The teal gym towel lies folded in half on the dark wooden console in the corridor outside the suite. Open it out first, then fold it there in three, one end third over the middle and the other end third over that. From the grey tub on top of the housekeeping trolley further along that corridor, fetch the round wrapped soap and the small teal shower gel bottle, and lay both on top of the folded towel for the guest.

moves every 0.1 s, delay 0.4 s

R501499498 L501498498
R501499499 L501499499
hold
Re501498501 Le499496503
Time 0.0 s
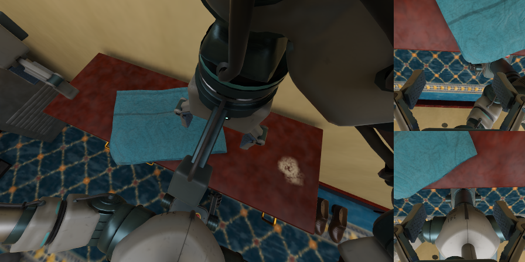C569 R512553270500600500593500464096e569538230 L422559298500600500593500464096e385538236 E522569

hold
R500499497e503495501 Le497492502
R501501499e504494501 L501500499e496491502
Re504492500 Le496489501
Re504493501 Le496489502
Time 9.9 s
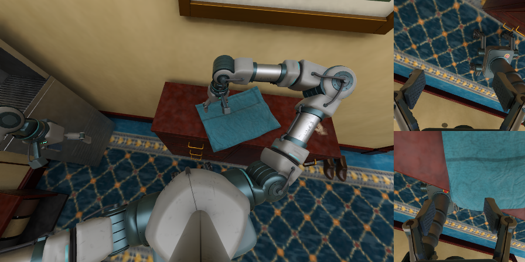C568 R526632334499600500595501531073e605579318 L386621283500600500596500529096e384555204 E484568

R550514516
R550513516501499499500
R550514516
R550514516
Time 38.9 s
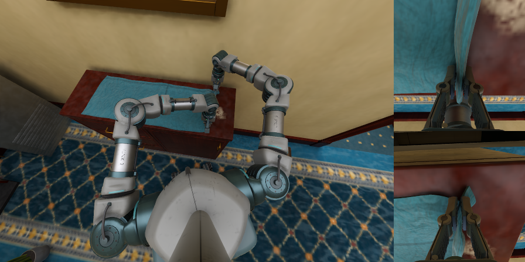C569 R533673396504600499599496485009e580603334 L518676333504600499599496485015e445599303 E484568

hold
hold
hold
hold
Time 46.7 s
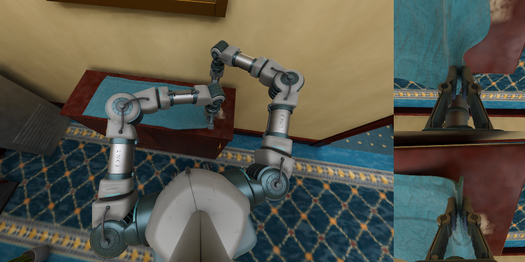C569 R528656391500600501599500485007e583594332 L519656331500600500599500485006e446588301 E484568

hold
hold
L500499498
hold
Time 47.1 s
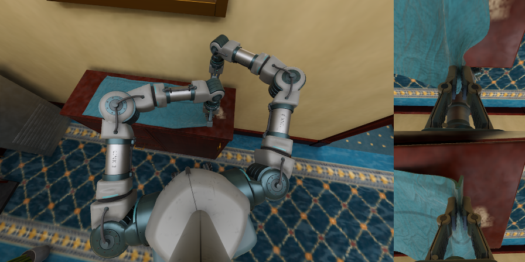C569 R527651391500600500599500485007e582592332 L518651331500600500599500485006e445585301 E484568

hold
hold
hold
hold
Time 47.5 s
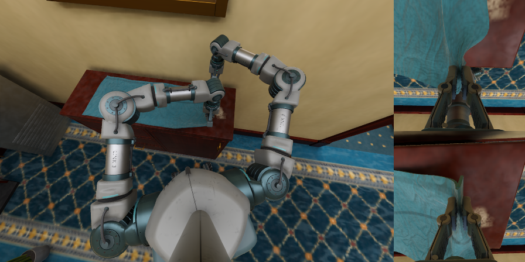C569 R527651391500600500599500485007e582592332 L518651330500600500599500485006e445585300 E484568

B501503500
B505510500
R498498499 B510520499
L495498499 B515531499
B519540499
B523548499
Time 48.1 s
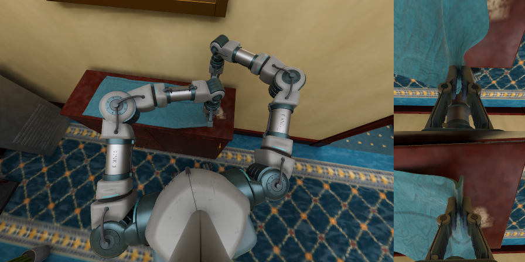C569 R527651391500600500599500485007e582592332 L518651330500600500599500485006e444585300 E484568

B526553499
L498498498500500499490 B527555498
B528556498
B528556499
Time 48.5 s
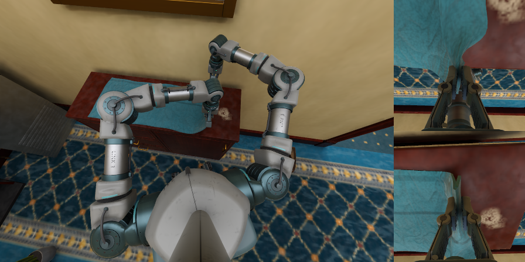C569 R524651390499600500599501485007e577592331 L515652330499600500599501485006e439585299 E484568

B527555499
B525551499
B523546499
B520540499
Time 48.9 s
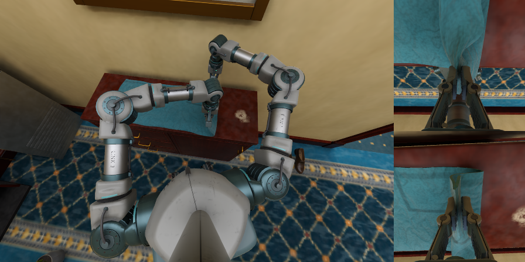C569 R526651390500600500599500485007e581592332 L517651330501600500599499485005e443585300 E484568

B515531499
B510521500
B505511500
hold
